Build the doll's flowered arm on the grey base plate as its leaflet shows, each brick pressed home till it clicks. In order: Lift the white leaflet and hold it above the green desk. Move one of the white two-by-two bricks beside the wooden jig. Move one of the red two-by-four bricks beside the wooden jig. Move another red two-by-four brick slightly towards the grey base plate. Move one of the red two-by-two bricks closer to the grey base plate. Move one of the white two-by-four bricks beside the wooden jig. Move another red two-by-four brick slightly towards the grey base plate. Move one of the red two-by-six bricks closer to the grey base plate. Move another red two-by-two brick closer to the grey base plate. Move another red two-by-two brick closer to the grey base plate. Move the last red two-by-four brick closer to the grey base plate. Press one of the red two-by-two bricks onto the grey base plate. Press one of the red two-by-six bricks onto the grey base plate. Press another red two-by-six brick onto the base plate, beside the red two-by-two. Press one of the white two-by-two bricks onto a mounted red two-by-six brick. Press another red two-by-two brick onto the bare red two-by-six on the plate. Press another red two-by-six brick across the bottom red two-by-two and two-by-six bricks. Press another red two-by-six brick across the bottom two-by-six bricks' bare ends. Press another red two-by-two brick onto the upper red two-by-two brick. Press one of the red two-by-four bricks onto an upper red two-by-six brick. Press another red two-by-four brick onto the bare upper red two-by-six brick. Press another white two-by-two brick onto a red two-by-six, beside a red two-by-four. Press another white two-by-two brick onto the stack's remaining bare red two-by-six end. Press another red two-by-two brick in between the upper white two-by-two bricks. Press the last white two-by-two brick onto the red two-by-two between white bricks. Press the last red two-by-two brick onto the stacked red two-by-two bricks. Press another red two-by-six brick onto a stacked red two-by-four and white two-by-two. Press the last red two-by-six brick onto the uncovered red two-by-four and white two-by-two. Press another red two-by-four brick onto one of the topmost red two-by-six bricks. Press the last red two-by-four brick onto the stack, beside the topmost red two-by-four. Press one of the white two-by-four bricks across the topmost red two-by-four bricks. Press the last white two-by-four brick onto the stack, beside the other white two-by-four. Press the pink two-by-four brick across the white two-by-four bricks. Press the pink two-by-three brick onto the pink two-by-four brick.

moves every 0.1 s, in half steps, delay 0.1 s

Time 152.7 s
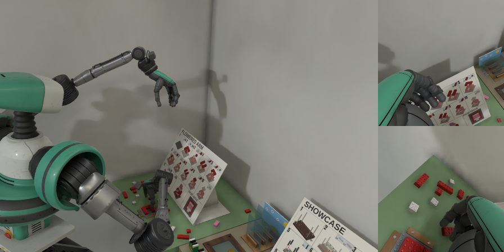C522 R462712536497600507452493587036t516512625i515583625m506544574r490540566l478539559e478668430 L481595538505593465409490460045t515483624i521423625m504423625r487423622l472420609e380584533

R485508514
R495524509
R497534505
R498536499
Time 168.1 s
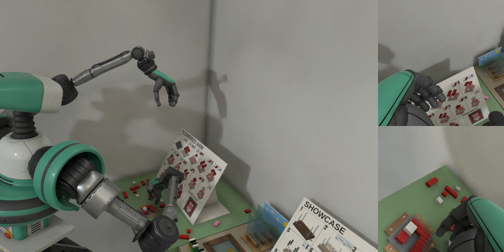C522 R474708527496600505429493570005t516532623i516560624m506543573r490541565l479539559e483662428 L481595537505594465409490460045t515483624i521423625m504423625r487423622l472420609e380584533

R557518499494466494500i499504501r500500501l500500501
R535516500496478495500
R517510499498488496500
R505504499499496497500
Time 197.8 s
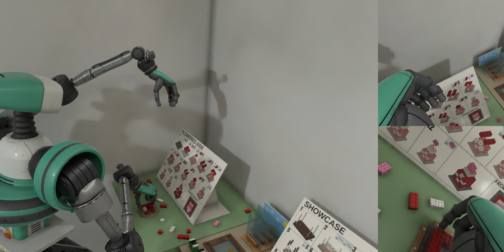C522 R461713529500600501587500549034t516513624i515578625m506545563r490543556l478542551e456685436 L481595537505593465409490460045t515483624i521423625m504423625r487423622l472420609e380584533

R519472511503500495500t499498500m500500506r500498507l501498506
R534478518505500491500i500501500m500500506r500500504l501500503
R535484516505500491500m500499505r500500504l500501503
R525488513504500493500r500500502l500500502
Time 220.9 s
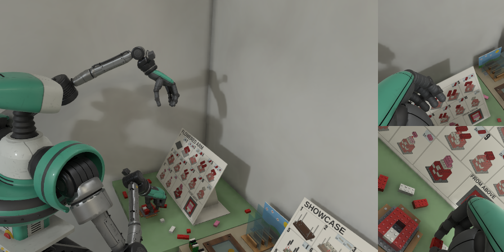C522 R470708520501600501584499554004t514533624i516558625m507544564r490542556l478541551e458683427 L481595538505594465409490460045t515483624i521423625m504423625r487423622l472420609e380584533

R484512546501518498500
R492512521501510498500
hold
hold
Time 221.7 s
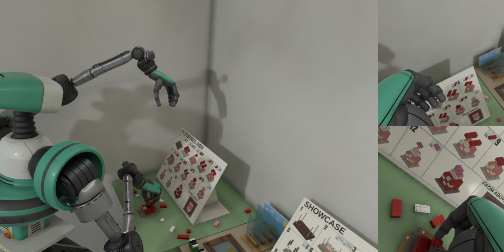C522 R467711529502600501589498545004t514533624i516558625m507545563r490543556l478541551e455685435 L481595537505593465409490460045t515483624i521423625m504423625r487423622l472420609e380584533

R500506500
R500504500
R500504500
R498502496
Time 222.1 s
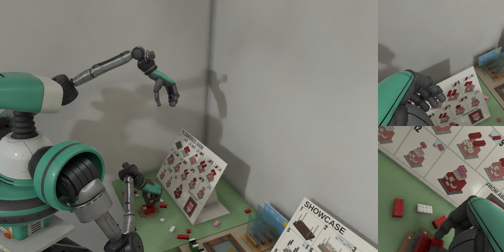C522 R467712529501600501588498547004t514533624i516558625m507545563r490543556l478541551e455685434 L481595537505594465409490460045t515483624i521423625m504423625r487423622l472420609e380584533

R496502495
R493502496
R493502496
hold
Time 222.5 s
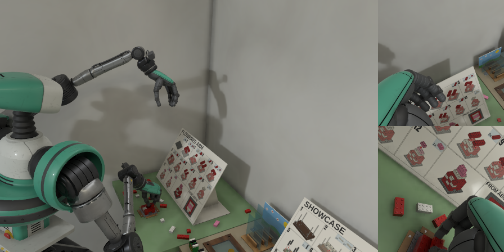C522 R466712528501600501588498547004t514533624i516559625m507545563r490543556l478541551e455685434 L481595537505593465409490460045t515483624i521423625m504423625r487423622l472420609e380584533

hold
hold
R500502500
R502502501
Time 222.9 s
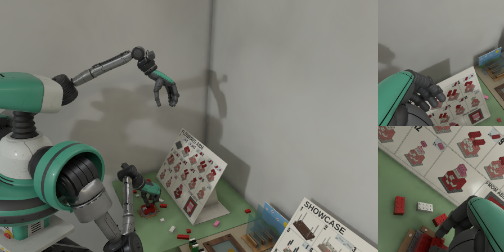C522 R466712528501600501588498547004t515533624i516559625m507545563r490543556l478541551e455685434 L481595537505593465409490460045t515483624i521423625m504423625r487423622l472420609e380584533

R503502502
R505502503
R505502503
R508502502
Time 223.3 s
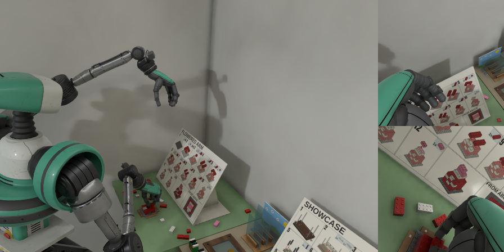C522 R467712529501600501588498547004t515533624i516558625m507545563r490543556l478541551e455685434 L481594537505594465409490460045t515483624i521423625m504423625r487423622l472420609e380584533

R508502502
R508502502
R507502504
hold
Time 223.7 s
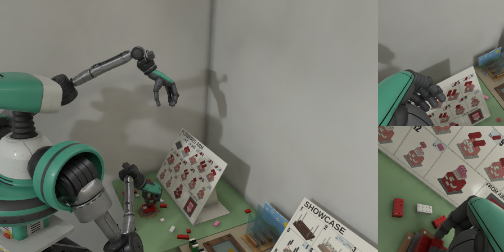C522 R467711529501600501588499547004t515532624i516558625m507545563r490543556l478541551e455685435 L481594537505594465409490460045t515483624i521423625m504423625r487423622l472420609e380584533

hold
hold
hold
R503504499
R502502497
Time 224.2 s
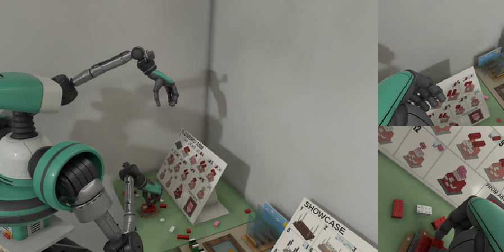C522 R468711529501600501588499547004t515532624i516558625m507545563r490543556l478541551e455685435 L481594537505594465409490460045t515483624i521423625m504423625r487423622l472420609e380584533

R500502496
R499502497
R498502496
R496502495
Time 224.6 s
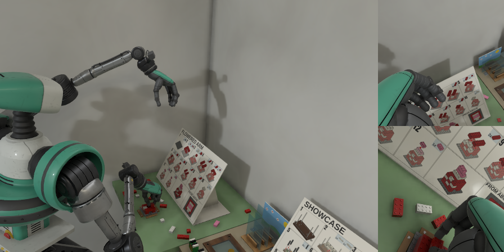C522 R467711529501600501588499547004t515532624i516558625m507545563r490543556l478541551e455685434 L481595538505593465409490460045t515483624i521423625m504423625r487423622l472420609e380584533

R496500495
R496500495
hold
hold
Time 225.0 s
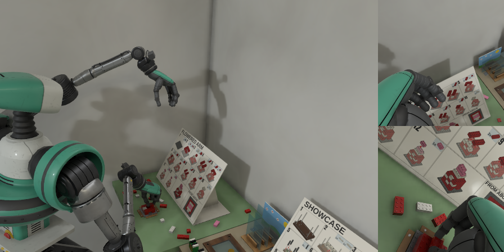C522 R466712528501600501588498547004t515533624i516559625m507545563r490543556l478541551e455685433 L481595538505593465409490460045t515483624i521423625m504423625r487423622l472420609e380584533

hold
R501502498t500512497
R503502499
R504502500
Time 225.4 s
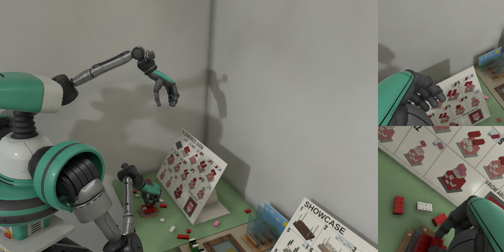C522 R467712528501600501588498547004t515533625i516559625m507545563r490543556l478541551e455685433 L481595538505593465409490460045t515483624i521423625m504423625r487423622l472420609e380584533

R506500501
R508500502
R508502502
R508502502
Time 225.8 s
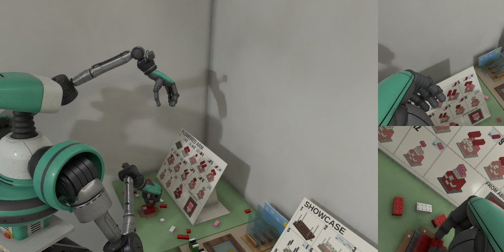C522 R467712528501600501588499547004t515532625i516558625m507545563r490543556l478541551e455685434 L481594537505594465409490460045t515483624i521423625m504423625r487423622l472420609e380584533

R510502503
hold
hold
hold
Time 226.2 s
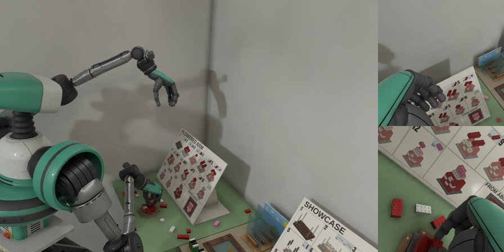C522 R468711529501600501588499547005t515531625i516557625m507545563r490543556l478541551e455685434 L481594537505594465409490460045t515483624i521423625m504423625r487423622l472420609e380584533

R503502499498502499500
R500502500498504499500
R498502499
R497502498
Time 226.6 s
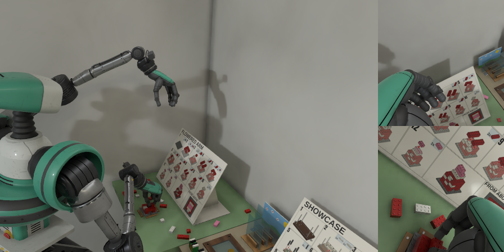C522 R468711529501600500589499545005t515532625i516557625m507545563r490543556l478541551e455685435 L481595537505593465409490460045t515483624i521423625m504423625r487423622l472420609e380584533

R495502497
R495502497
R493500496
R493500496
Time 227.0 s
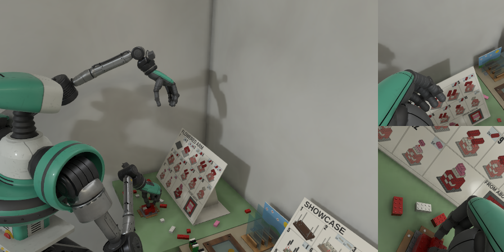C522 R467712528501600501589499545004t515532625i516558625m507545563r490543556l478541551e454685434 L481595538505593465409490460045t515483624i521423625m504423625r487423622l472420609e380584533

hold
hold
R499502497500498500500
R501502498500496500500
R503502499
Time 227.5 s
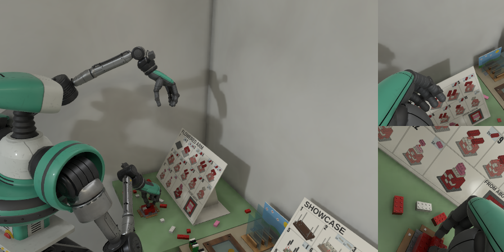C522 R466712528502600501589498546004t515533625i516559625m507545563r490543556l478541551e455685434 L481595538505593465409490460045t515483624i521423625m504423625r487423622l472420609e380584533

R504502500
R506502501
R508500502
R508500502
